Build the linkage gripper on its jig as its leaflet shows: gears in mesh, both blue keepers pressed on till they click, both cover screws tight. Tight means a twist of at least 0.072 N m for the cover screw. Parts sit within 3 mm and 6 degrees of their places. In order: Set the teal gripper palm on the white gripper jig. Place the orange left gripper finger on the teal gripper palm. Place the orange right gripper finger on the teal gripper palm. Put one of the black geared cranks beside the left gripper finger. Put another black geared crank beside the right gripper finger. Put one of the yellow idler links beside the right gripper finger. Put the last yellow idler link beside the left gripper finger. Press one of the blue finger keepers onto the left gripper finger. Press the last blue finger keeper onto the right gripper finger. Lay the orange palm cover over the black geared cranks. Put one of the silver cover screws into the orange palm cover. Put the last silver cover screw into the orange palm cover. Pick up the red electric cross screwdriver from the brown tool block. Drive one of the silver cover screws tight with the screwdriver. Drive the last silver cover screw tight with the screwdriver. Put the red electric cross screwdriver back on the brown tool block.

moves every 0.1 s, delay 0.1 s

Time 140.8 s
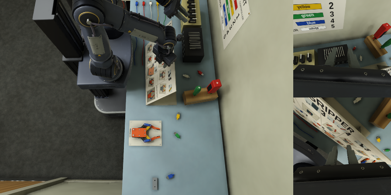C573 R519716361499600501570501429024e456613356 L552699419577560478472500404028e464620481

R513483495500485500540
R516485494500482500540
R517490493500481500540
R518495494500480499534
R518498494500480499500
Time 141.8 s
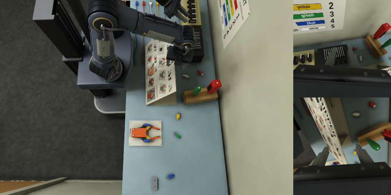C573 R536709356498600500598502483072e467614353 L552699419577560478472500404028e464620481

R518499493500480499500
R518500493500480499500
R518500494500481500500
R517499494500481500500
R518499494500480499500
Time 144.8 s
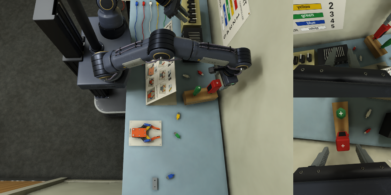C573 R590718338500600500481500598072e513643343 L552699419577560478472500404028e463620481

hold
hold
hold
R499498501
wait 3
R499510501500501499494
R500520501
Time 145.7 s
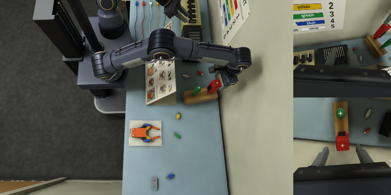C573 R590717338500600500481500598072e513643343 L552699419577560478472500404028e464620481

R500529501500501500500
R500533500
R499535500
R499534500
R499527501
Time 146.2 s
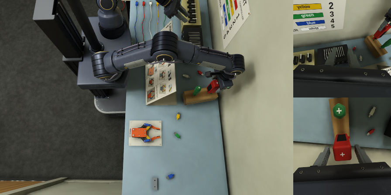C573 R590732338500600500482500598066e516647343 L552699419577560478472500404028e464620481

R499520500
R499511500
hold
hold
hold
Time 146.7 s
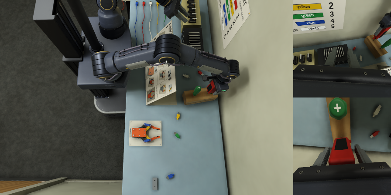C573 R590742338500600500482500598066e518650343 L552699419577560478472500404028e463620481

R499499500500500500460
R499499500500500500460
R499499500500500500460
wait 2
R499499500500500499460
R499499500500500499460
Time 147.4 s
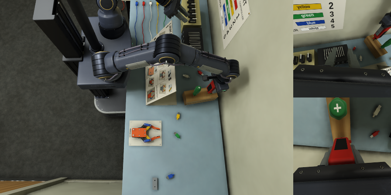C573 R590741338500600500482500598042e518650343 L552699419577560478472500404028e463620481

R499499501500500500490
R499492501500500500490
R499480500500500500490
R499466500
R498458500e491488503
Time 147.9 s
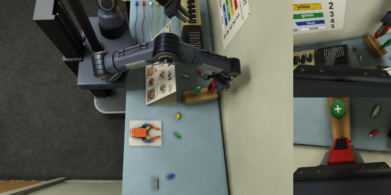C573 R590737338500600500482500598042e517649343 L552699419577560478472500404028e463620481

R497454499
R495453497
R488462485500501500500
R476478471
R467493460500502500500
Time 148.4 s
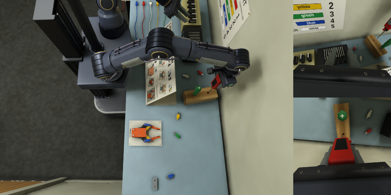C573 R587716334500600500483500599042e511641343 L552699419577560478472500404028e463620481

R464500457500502500500
R462502457500503500500
R461503460
R458503461500502500500
R457502465500502500500
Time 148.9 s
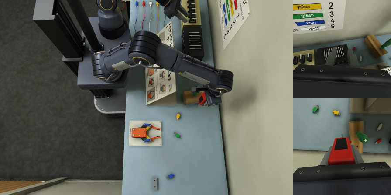C573 R568717313501600500486500599042e498631332 L552699419576560478472500404028e463620481

R455502467499503500500
R453502470
R451503472500502501500
R449503474500502501500
R449503476500503500500
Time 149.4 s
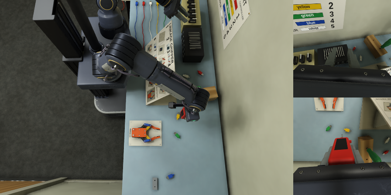C573 R544720296501600500490500600042e482624324 L552699419577560478472500404028e463620481

R447502479500503500500
R447502482500503500500
R447503485500502500500
R445503488500502500500
R443503492500502500500
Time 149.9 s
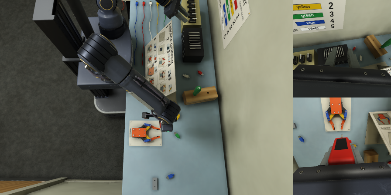C573 R517722286501600500495500600042e464619321 L552699419576560478472500404028e464620481

R443502495500502501500
R443502498500502501500
R446504499500503500500
R446506500
R456510500500502501500
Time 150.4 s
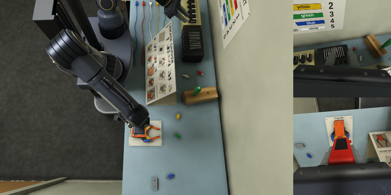C573 R489725284501600500499500600042e442617323 L552699419576560478472500404028e464620481

R476514500
R490514500
R498507500
hold
R499498501
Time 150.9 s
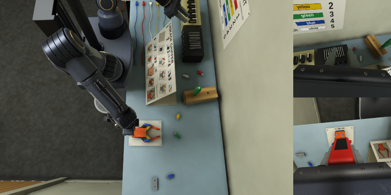C573 R479730284500600500500500600042e440617324 L552699419577560478472500404028e464620481

hold
R499501502
R500505503500500499500
R500507503
R500505502
